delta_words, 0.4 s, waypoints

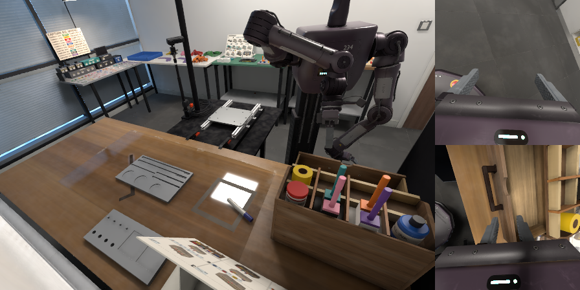R 363 470 582, -8 86 -51, -49 -48 -73, 34. L 770 962 999, 68 72 14, 53 -36 -77, 110. Base. Camera 1576, -6 60 80, 100 10 0

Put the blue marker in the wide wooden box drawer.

R left 159 down 10 near 37 tipaway 8 cw 7 tipright 8 L right 0 B500500500
